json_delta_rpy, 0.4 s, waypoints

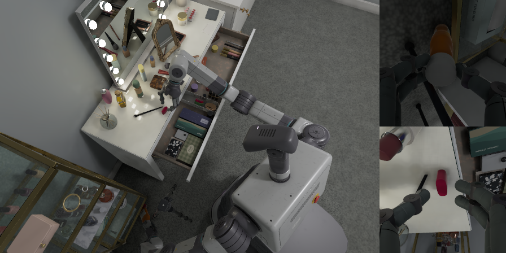R 767 50 819, 2 36 -93, -99 -14 -8, 33, tips 0 -26 145, 12 24 146, -12 24 146. L 466 565 148, 63 -8 -77, 77 20 61, 28, tips 0 22 145, 12 -23 146, -12 -23 146. Camera 346 321 1727, 26 -28 -92, -69 -72 2

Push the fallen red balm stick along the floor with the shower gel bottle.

{"right": {"position": {"x": 0.1, "y": 0.1, "z": -0.1}, "thumb": {"thumb_x": 0.0, "thumb_y": -0.8, "thumb_z": 0.4}, "index": {"index_x": 0.0, "index_y": 0.0, "index_z": 0.4}, "middle": {"middle_x": 0.0, "middle_y": 0.0, "middle_z": 0.4}}, "left": {"position": {"x": -2.1, "y": -4.6, "z": 1.0}, "rotation": {"roll": -0.1, "pitch": 0.0, "yaw": -1.6}, "grip": 0.10, "thumb": {"thumb_x": 0.0, "thumb_y": -27.2, "thumb_z": -12.9}, "index": {"index_x": 0.0, "index_y": 22.7, "index_z": -8.5}, "middle": {"middle_x": 0.0, "middle_y": 22.8, "middle_z": -8.9}}}
